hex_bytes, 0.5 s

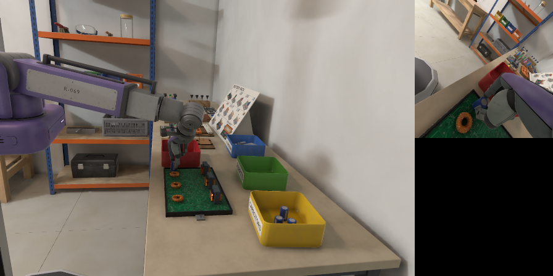R -94 377 916, 0 100 0, -42 0 91, 0, tips 15 33 122, 16 63 122, 7 34 82, -8 30 75, -17 31 66. Base. Camera 417, 2 28 96, 100 -6 0

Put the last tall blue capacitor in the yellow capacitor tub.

7F67E970F7FF80282AFFF8018087F38017F47F98017EA7B07FE7EC7BA8047F07B7800800800
